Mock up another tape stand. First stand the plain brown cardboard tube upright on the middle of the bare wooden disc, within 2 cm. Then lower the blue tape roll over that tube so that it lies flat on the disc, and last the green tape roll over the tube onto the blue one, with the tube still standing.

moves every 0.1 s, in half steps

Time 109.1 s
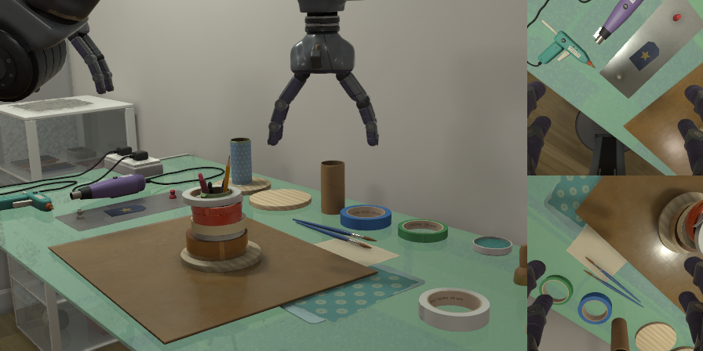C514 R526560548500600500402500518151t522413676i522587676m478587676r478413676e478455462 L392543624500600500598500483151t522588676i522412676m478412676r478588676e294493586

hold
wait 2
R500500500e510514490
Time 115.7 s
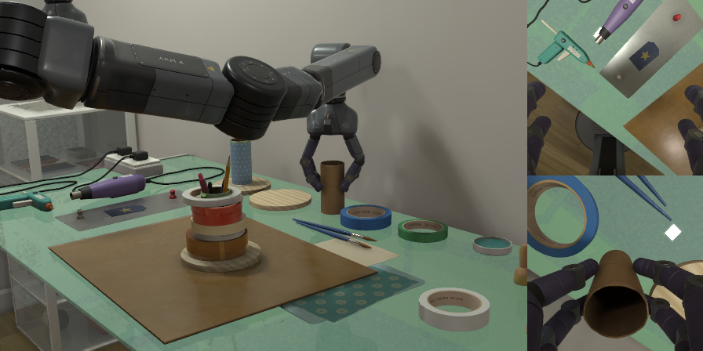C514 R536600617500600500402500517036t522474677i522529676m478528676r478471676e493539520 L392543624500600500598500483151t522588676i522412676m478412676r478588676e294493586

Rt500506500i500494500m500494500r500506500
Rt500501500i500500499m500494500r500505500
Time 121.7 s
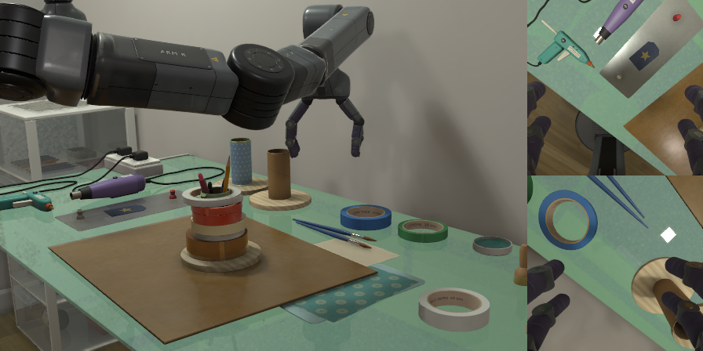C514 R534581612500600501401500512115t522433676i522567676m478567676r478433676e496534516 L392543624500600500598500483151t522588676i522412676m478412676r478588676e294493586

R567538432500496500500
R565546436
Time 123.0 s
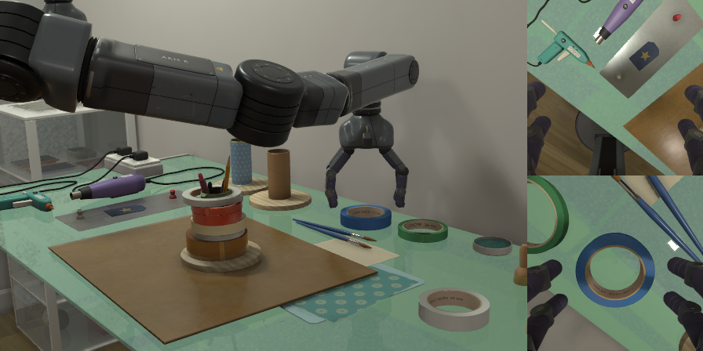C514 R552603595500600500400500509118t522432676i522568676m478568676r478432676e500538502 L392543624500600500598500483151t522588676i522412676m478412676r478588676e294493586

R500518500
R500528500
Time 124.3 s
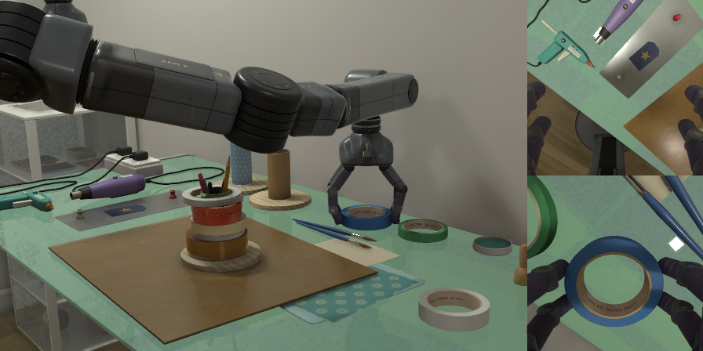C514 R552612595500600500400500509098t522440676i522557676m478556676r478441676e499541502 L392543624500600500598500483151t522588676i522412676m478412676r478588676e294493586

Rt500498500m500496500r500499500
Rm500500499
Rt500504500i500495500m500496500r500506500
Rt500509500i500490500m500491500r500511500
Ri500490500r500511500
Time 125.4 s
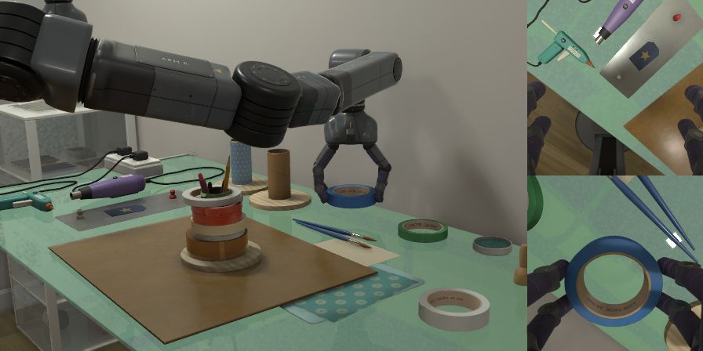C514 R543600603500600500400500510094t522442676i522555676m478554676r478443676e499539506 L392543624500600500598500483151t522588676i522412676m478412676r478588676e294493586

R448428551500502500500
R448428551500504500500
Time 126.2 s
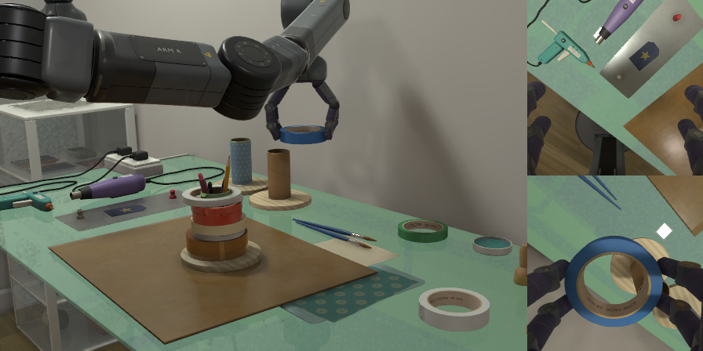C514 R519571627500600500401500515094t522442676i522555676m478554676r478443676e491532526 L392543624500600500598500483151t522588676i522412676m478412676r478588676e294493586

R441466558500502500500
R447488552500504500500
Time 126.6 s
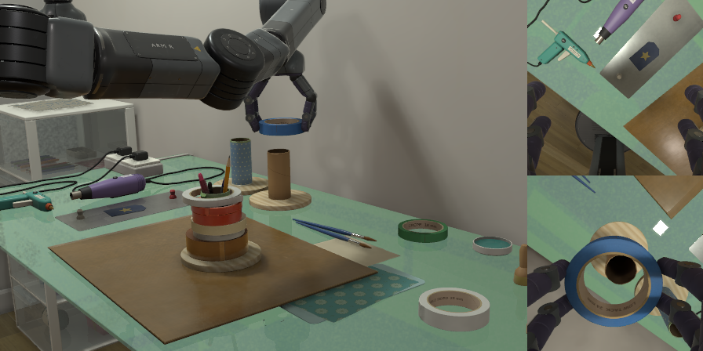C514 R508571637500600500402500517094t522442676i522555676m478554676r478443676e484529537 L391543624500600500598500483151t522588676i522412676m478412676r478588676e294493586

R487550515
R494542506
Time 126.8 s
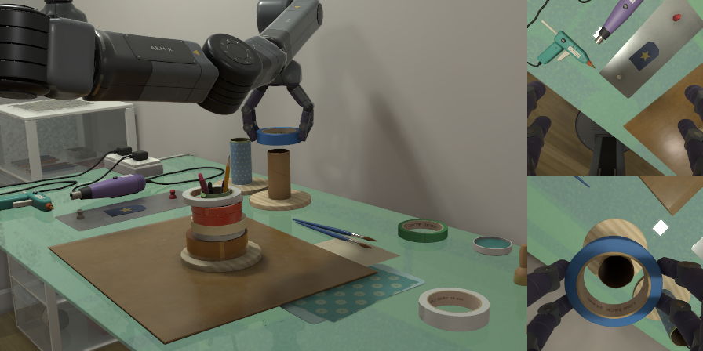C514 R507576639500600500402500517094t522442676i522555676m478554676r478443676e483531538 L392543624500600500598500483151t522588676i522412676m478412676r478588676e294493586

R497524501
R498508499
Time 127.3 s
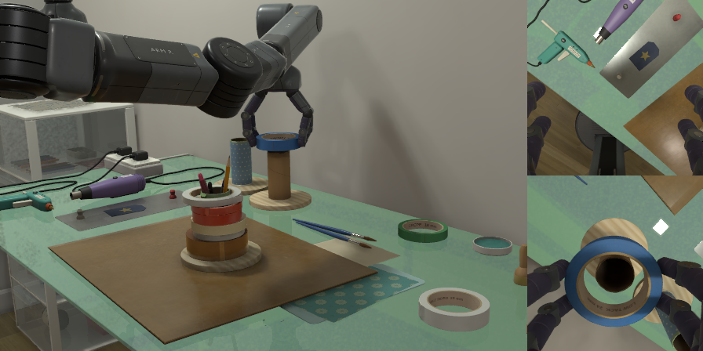C514 R507578639500600500401500517094t522442676i522555676m478554676r478443676e483532537 L392543624500600500598500483151t522588676i522412676m478412676r478588676e294493586

R500510500
R499522502
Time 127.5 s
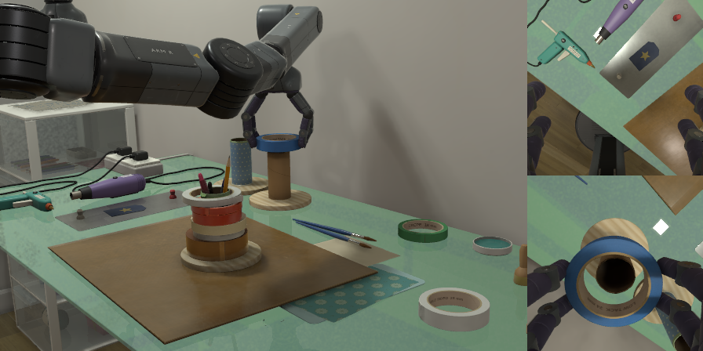C514 R507580639500600500402500517094t522442676i522555676m478554676r478443676e483533537 L392543624500600500598500483151t522588676i522412676m478412676r478588676e294493586

R497540501
R498556499
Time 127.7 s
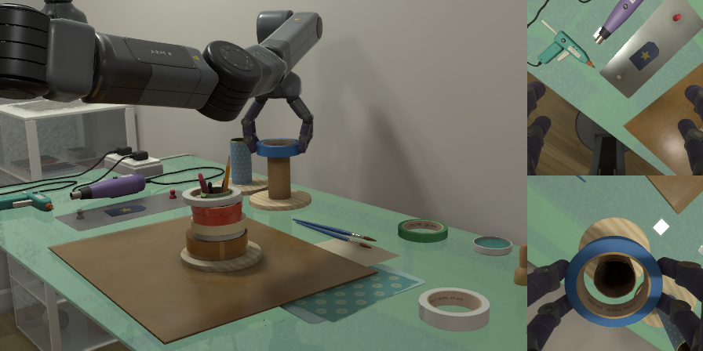C514 R507584639500600500401500517094t522442676i522555676m478554676r478443676e483534537 L392543624500600500598500483151t522588676i522412676m478412676r478588676e294493586

R500564500
R500570500e493530496
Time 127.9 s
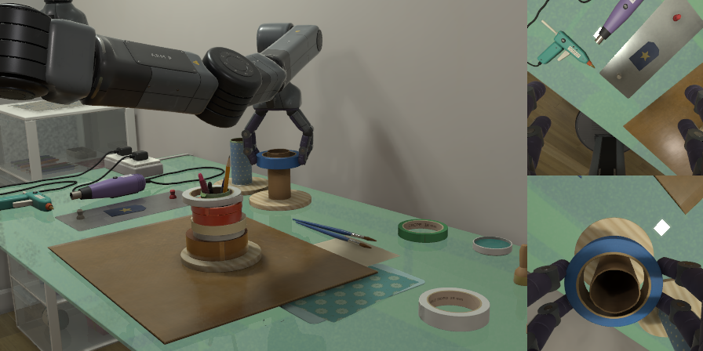C514 R507591639500600500401500517094t522442676i522555676m478554676r478443676e483537536 L392543624500600500598500483151t522588676i522412676m478412676r478588676e294493586

R500568500e491532495
R498564499
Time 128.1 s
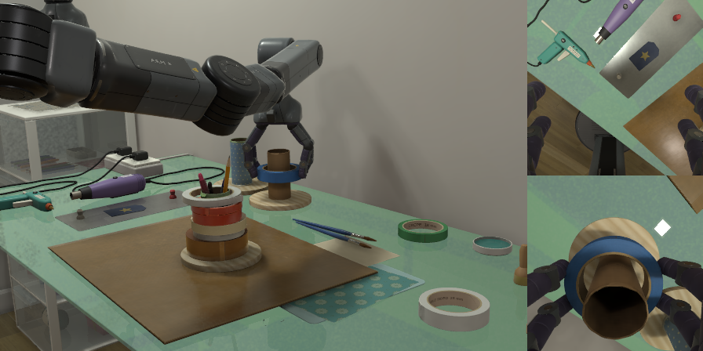C514 R507599639499600500401500517094t522442676i522555676m478554676r478443676e482540536 L392543624500600500598500483151t522588676i522412676m478412676r478588676e294493586

R498550499
R500536500
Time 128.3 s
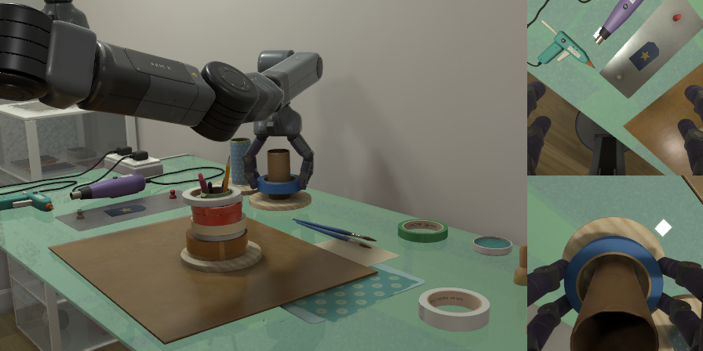C514 R507605639499600500401500517095t522442676i522556676m478554676r478443676e481542536 L392543624500600500598500483151t522588676i522412676m478412676r478588676e294493586

R500524500
R500516500t500505500i500493500m500494500r500507500
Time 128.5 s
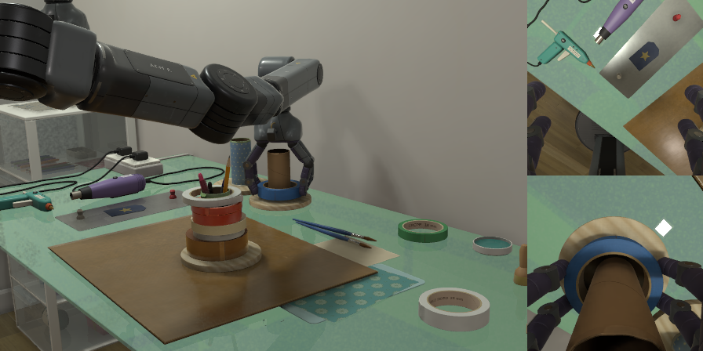C514 R507608639499600500401500517095t522442676i522556676m478554676r478443676e481543536 L392543624500600500598500483151t522588676i522412676m478412676r478588676e294493586

R498508499t500502500i500498500m500498500r500502500
Rt500499500i500501500m500501500r500499500
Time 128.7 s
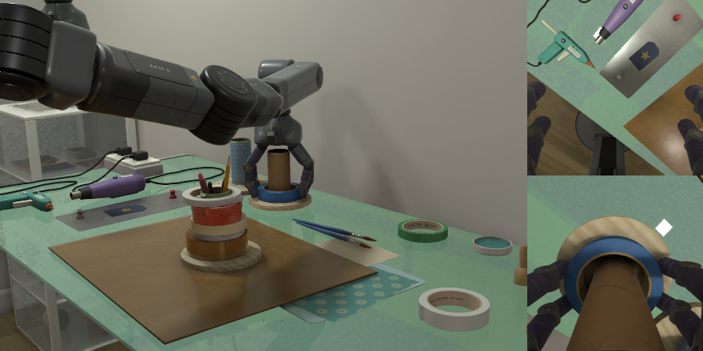C514 R507609639500600500401500517095t522442676i522556676m478555676r478442676e480544536 L392543624500600500598500483151t522588676i522412676m478412676r478588676e294493586

Rt500498500i500502500m500502500r500498500
R501500498t500497500i500503500m500503500r500497500
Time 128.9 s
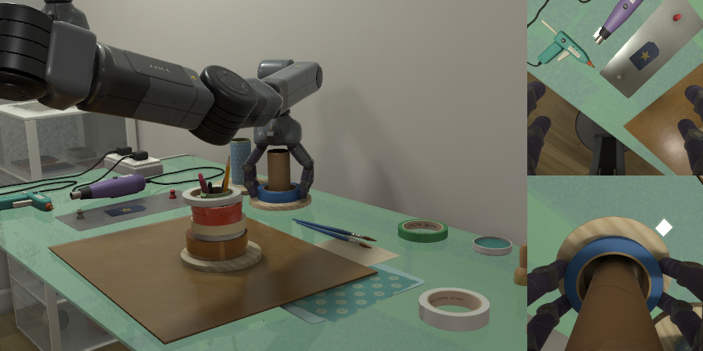C514 R507609639500600500401500517099t522440676i522558676m478556676r478441676e480544536 L392543624500600500598500483151t522588676i522412676m478412676r478588676e294493586

Rt500496500i500504500m500504500r500496500
Rt500491500i500510500m500512500r500490500
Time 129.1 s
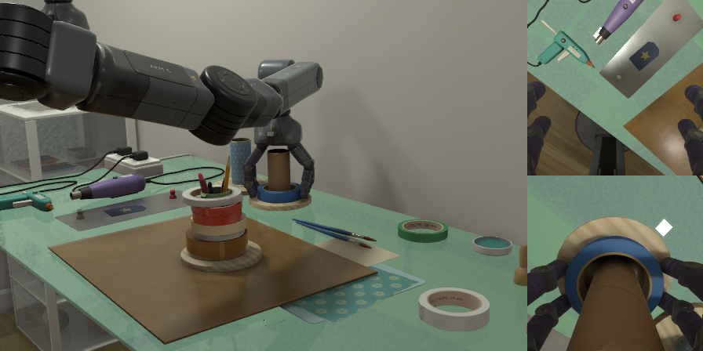C514 R507609639500600500401500517104t522437676i522560676m478559676r478438676e481544536 L392543624500600500598500483151t522588676i522412676m478412676r478588676e294493586

Rt500493500i500509500r500492500
Rr500495500
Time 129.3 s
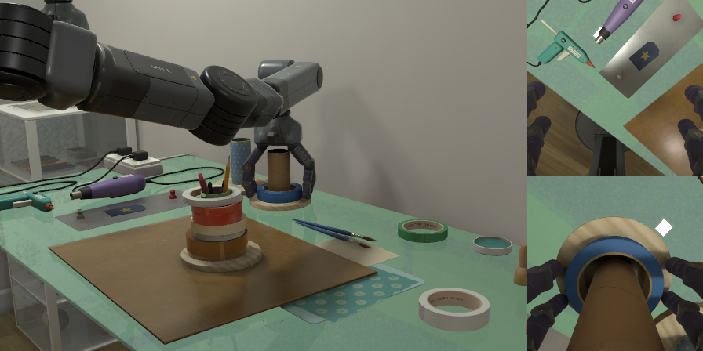C514 R507609639500600500401500517116t522432676i522567676m478567676r478432676e481544536 L392543624500600500598500483151t522588676i522412676m478412676r478588676e294493586

hold
hold
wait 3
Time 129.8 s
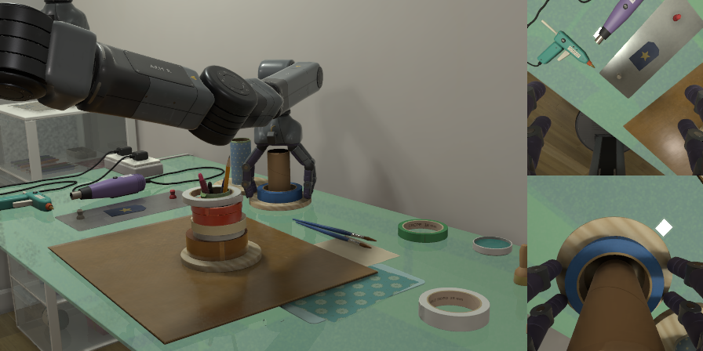C514 R507609639500600500401500517118t522431676i522568676m478568676r478432676e481544536 L392543624500600500598500483151t522588676i522412676m478412676r478588676e294493586

R500482500
R500462500
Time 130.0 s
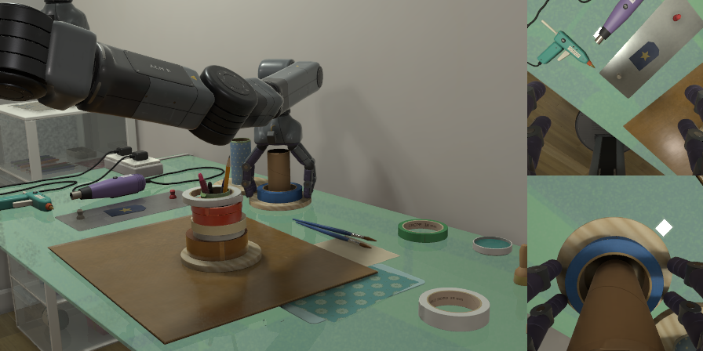C514 R507608639500600500401500517118t522431676i522568676m478568676r478432676e481543536 L392543624500600500598500483151t522588676i522412676m478412676r478588676e294493586

R500436500
R501414498500502500500
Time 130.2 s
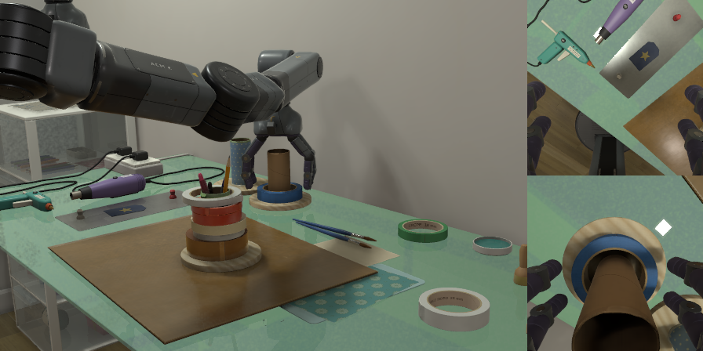C514 R507601639500600500401500517118t522431676i522568676m478568676r478432676e482541535 L392543624500600500598500483151t522588676i522412676m478412676r478588676e294493586

R507400492
R515400486500504500500
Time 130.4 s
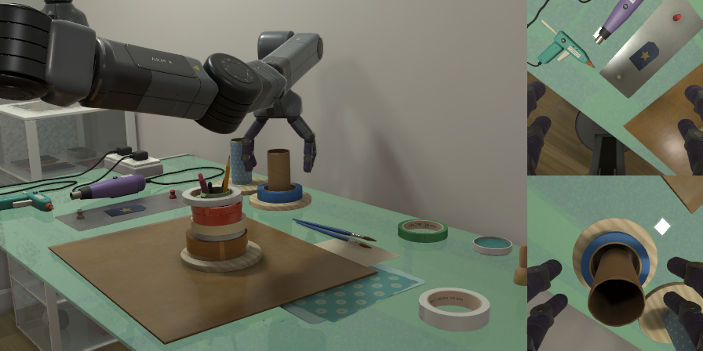C514 R507590638500600500402500518118t522431676i522568676m478568676r478432676e483538535 L392543624500600500598500483151t522588676i522412676m478412676r478588676e294493586

R529408473
R542420459498504499500t500502500
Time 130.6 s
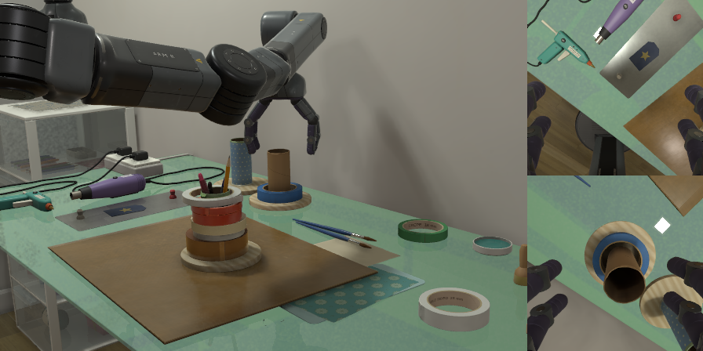C514 R510580635500600501402500520118t522431676i522568676m478568676r478432676e486534534 L391543624500600500598500483151t522588676i522412676m478412676r478588676e294493586

R560444444498506499500t500501500i500499500m500499500r500501500
R568472433499506502500t500502500i500498500m500498500r500502500
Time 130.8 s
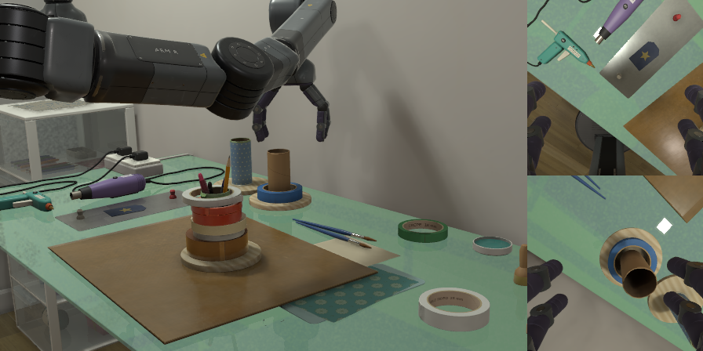C514 R517573630501600500402501522116t522432676i522568676m478568676r478432676e489532530 L391543624500600500598500483151t522588676i522412676m478412676r478588676e294493586

R573498429499504502500t500504500i500495500m500495500r500504500
R575518430500504500500t500502500i500497500m500498500r500502500
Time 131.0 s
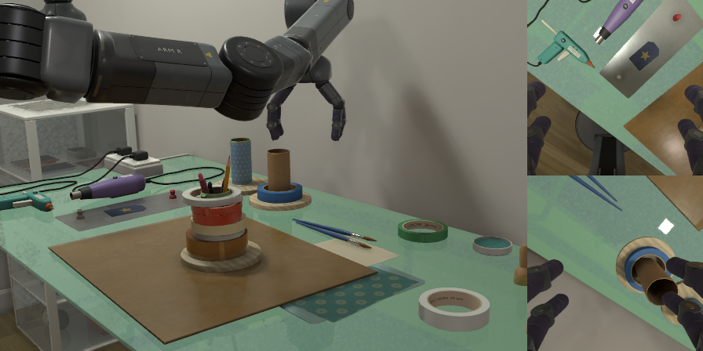C514 R525573622500600500403500523113t522434676i522566676m478566676r478433676e493532523 L392543624500600500598500483151t522588676i522412676m478412676r478588676e294493586

R574528432500506500500t500502500i500497500m500497500r500503500
R571534432t500504501i500493501m500493501r500507501
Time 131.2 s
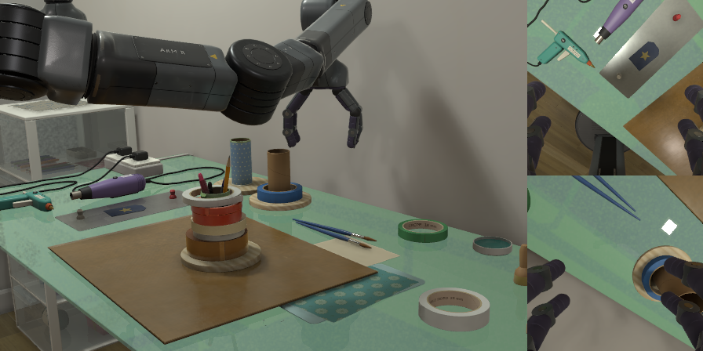C514 R533576614500600500403500526110t522435676i522564676m478565676r478435676e496532517 L392543624500600500598500483151t522588676i522412676m478412676r478588676e294493586

R571536432500504500500t500499500i500499500m500499500r500501500
R572534431500506500500t500503500i500494500m500494500r500505500
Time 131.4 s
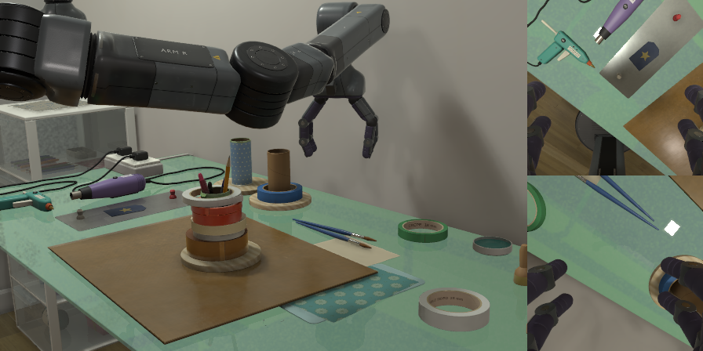C514 R541580607500600500404500527105t522437676i522561677m478561677r478438677e498533511 L392543624500600500598500483151t522588676i522412676m478412676r478588676e294493586

R572534431498506499500t500499499i500503499m500502499r500498499
R572536431498506499500e510506462
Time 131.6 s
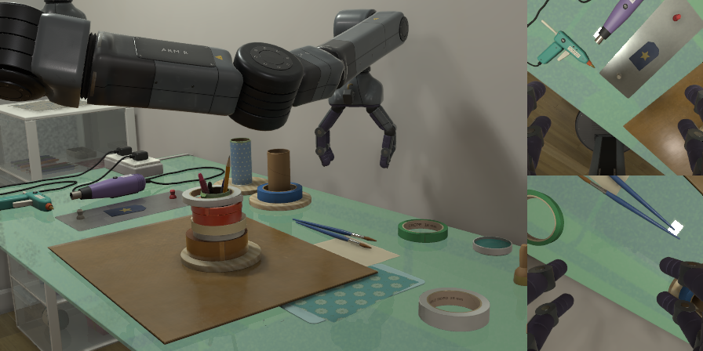C514 R549584599500600500404500529103t522438676i522560676m478560676r478439676e500533506 L392543624500600500598500483151t522588676i522412676m478412676r478588676e294493586

R571536432500504500500t500499500
R571534432500504500500m500502500r500499500
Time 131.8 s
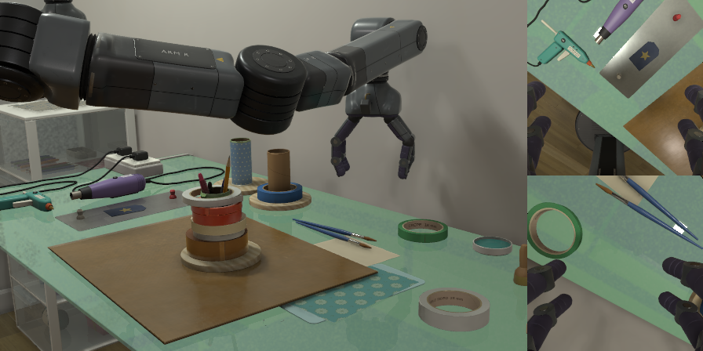C514 R557588592500600500405500531108t522436676i522563676m478562676r478437676e501534502 L392543624500600500598500483151t522588676i522412676m478412676r478588676e294493586

R571534432500506500500
R570538434
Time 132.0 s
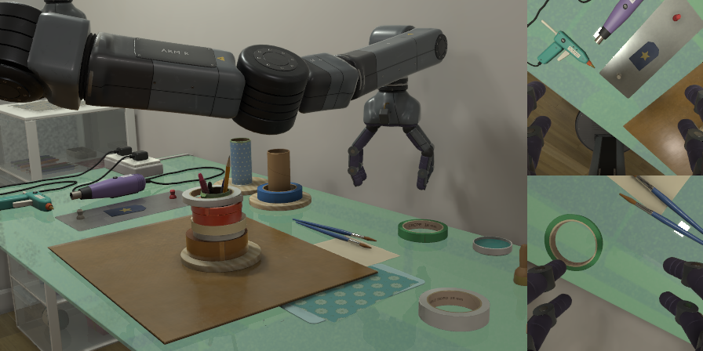C514 R565592584499600500406499533108t522436676i522563676m478563676r478436676e502533499 L392543624500600500598500483151t522588676i522412676m478412676r478588676e294493586

R562546441501504498500
R552552449
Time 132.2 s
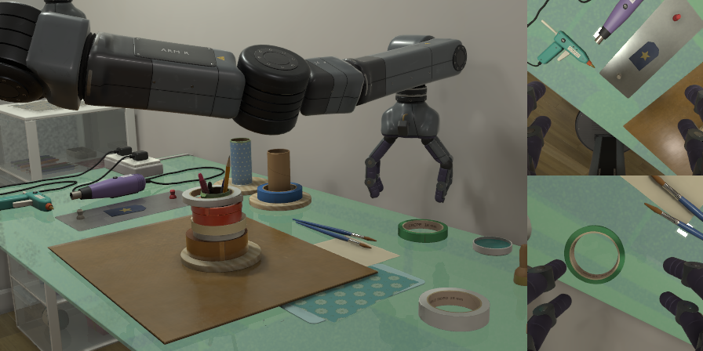C514 R572597577499600500406499534108t522436676i522563676m478563676r478436676e502533498 L392543624500600500598500483151t522588676i522412676m478412676r478588676e294493586

R532548468
R514536487498500499500
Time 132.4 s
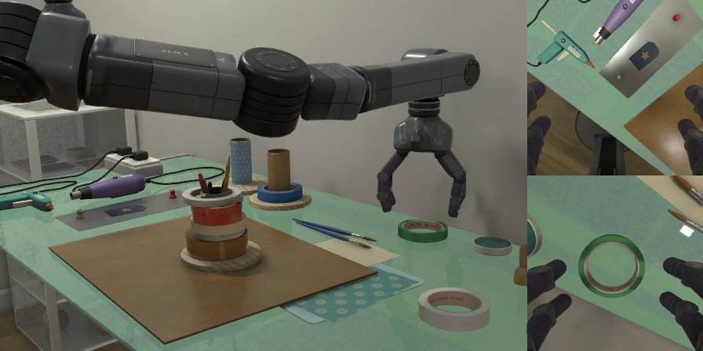C514 R576602573499600501406499534108t522436676i522563676m478563676r478436676e502534497 L392543624500600500598500483151t522588676i522412676m478412676r478588676e294493586

R504520498
hold
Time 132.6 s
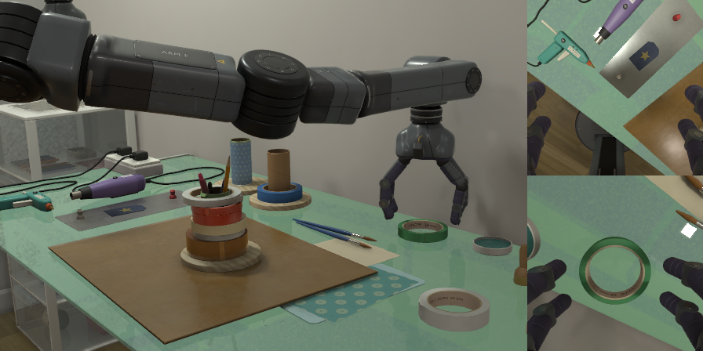C514 R577605573500600500406500534108t522437676i522563676m478563676r478436676e502535498 L392543624500600500598500483151t522588676i522412676m478412676r478588676e294493586

hold
hold
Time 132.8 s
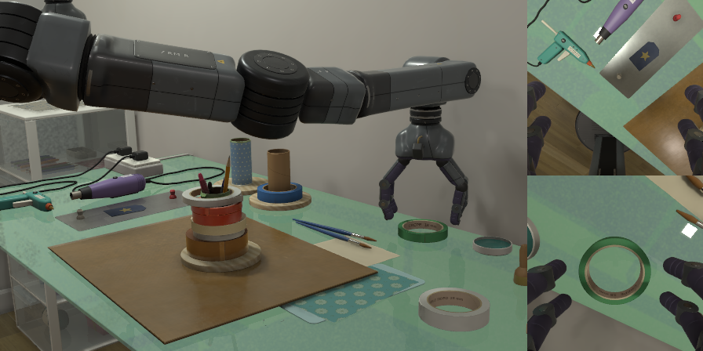C514 R577605573500600500406500534108t522437676i522563676m478563676r478436676e502535498 L392543624500600500598500483151t522588676i522412676m478412676r478588676e294493586

R501506498
R500516500
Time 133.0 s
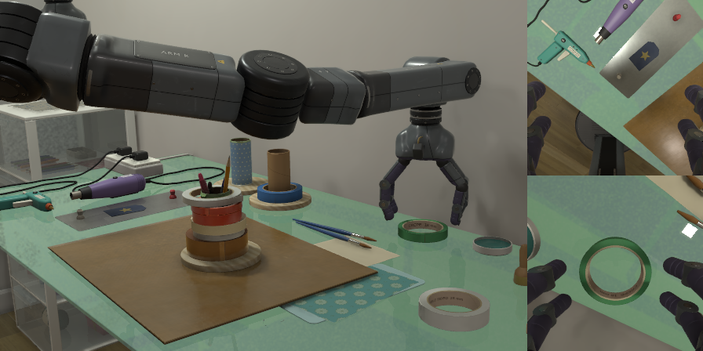C514 R577605573500600500406500534108t522437676i522563676m478563676r478436676e502535498 L392543624500600500598500483151t522588676i522412676m478412676r478588676e294493586

R499526502
R500528500t500505500i500495500m500496500r500504500
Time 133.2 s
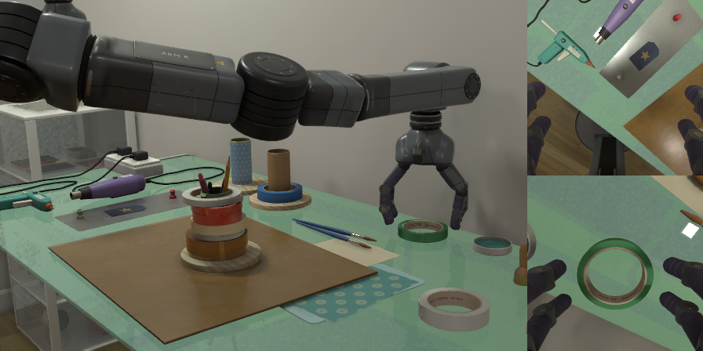C514 R577608573500600500406500534108t522437676i522563676m478563676r478436676e501536499 L392543624500600500598500483151t522588676i522412676m478412676r478588676e294493586

R500524500t500506500i500494500m500495500r500505500
R498518499i500494500m500495500r500505500
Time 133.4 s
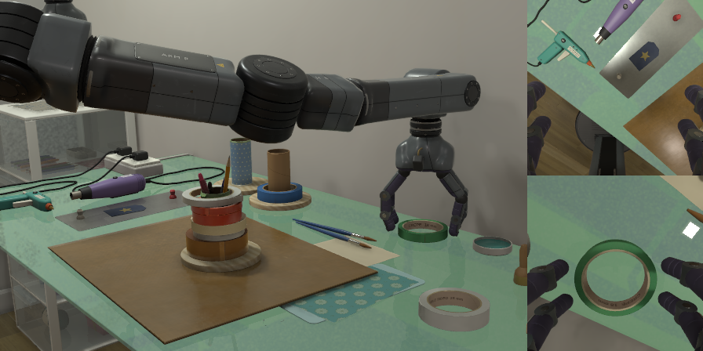C514 R577611573500600500406500534100t522441676i522560676m478561676r478439676e501537499 L392543624500600500598500483151t522588676i522412676m478412676r478588676e294493586

R498510499i500494500m500495500r500505500
R500502500i500494500m500495500r500505500
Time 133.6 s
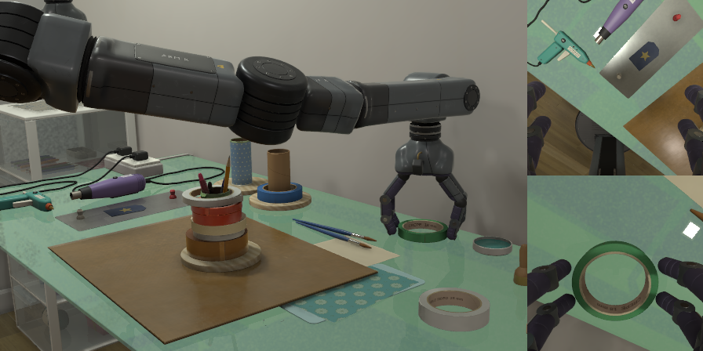C514 R577613573500600500406500534095t522442676i522557676m478558676r478442676e501537499 L392543624500600500598500483151t522588676i522412676m478412676r478588676e294493586

Rt500501500i500494500m500495500r500505500
Rt500503500i500494500m500495500r500505500
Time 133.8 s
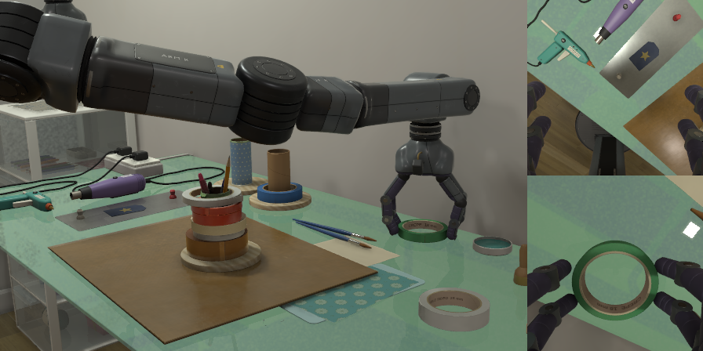C514 R577613573500600500406500534092t522442676i522553676m478555676r478445676e501537499 L392543624500600500598500483151t522588676i522412676m478412676r478588676e294493586

Rt500504500i500495500m500495500r500505500
Rt500504500i500499500m500495500r500505500
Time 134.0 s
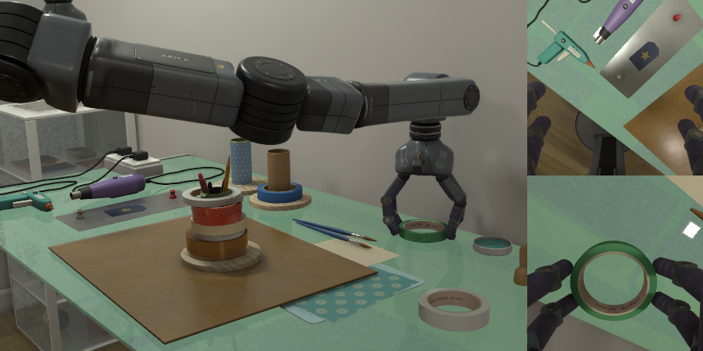C514 R577613573500600500406500534087t522445676i522551676m478552676r478447676e501537499 L392543624500600500598500483151t522588676i522412676m478412676r478588676e294493586

Rt500504500m500495500r500500501
Rt500505500m500495500r500499500
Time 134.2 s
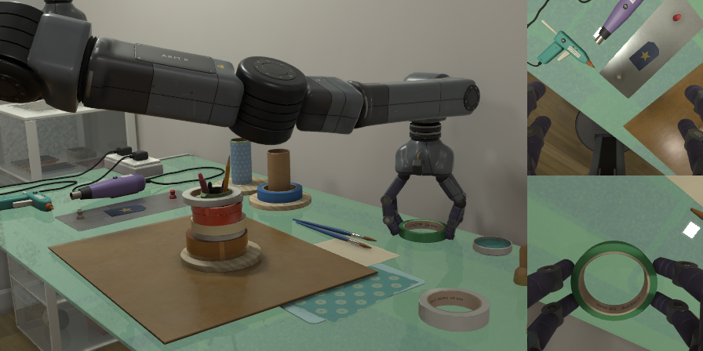C514 R577613573500600500406500534086t522447676i522552676m478550676r478447676e501537499 L392543624500600500598500483151t522588676i522412676m478412676r478588676e294493586

Rt500502500i500494500r500505500
Rt500504500i500491500m500493500r500509500
hold
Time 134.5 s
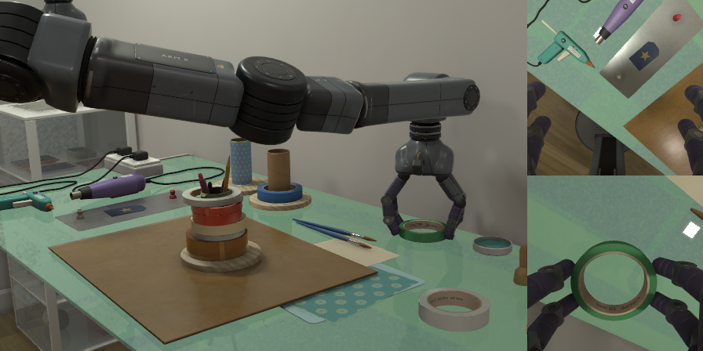C514 R577613573500600500406500534084t522447676i522550676m478549676r478448676e501537499 L392543624500600500598500483151t522588676i522412676m478412676r478588676e294493586

hold
R499486502r500507499
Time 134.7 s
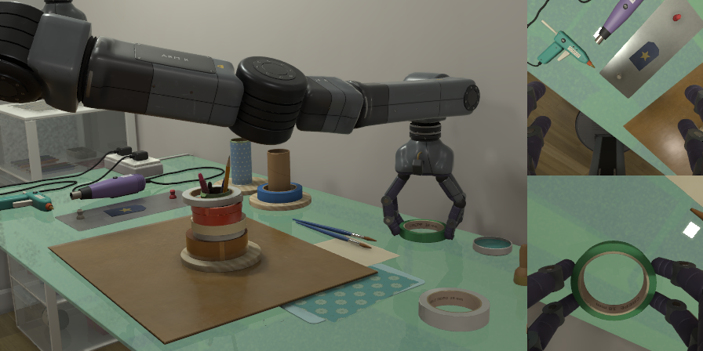C514 R577612573500600500406500534083t522447676i522550676m478548676r478448676e501537499 L392543624500600500598500483151t522588676i522412676m478412676r478588676e294493586

R496470502
R487450511
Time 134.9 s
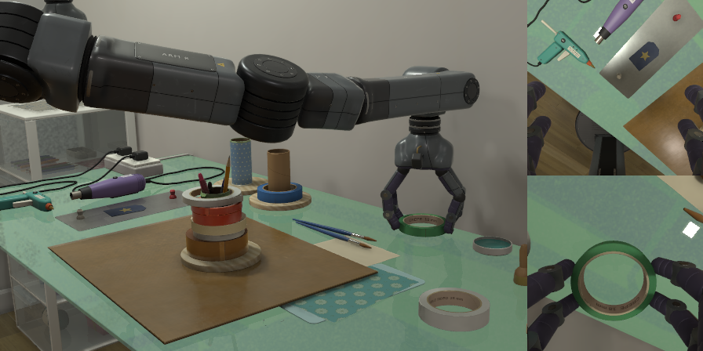C514 R576608573500600500406500534083t522447676i522550676m478548676r478448676e501536499 L392543624500600500598500483151t522588676i522412676m478412676r478588676e294493586

R473436523
R459434539
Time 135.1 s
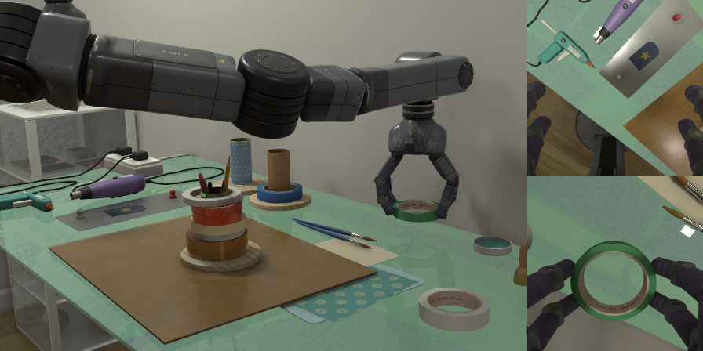C514 R573601577500600500406500534083t522447676i522550676m478548676r478448676e502534498 L392543624500600500598500483151t522588676i522412676m478412676r478588676e294493586

R446440550
R437448558
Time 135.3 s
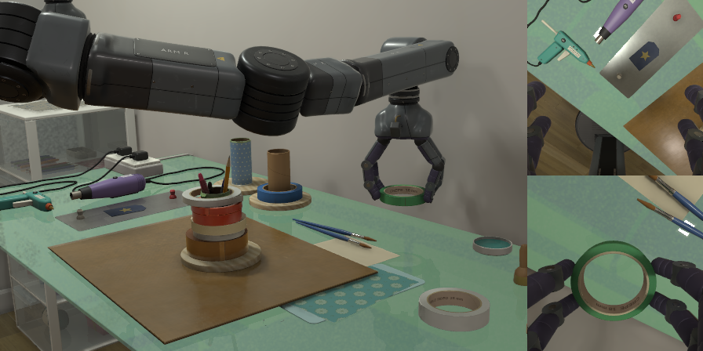C514 R566595583500600500406501534083t522447676i522550676m478548676r478448676e502533498 L392543624500600500598500483151t522588676i522412676m478412676r478588676e294493586

R434456563
R433464565
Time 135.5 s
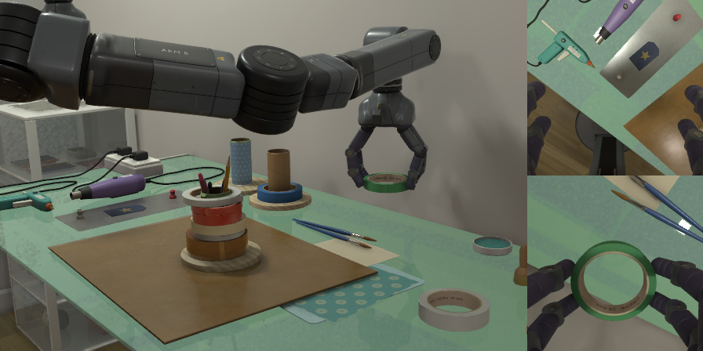C514 R559590590500600500406501534083t522447676i522550676m478548676r478448676e502533500 L392543624500600500598500483151t522588676i522412676m478412676r478588676e294493586

R430470566
R430472566
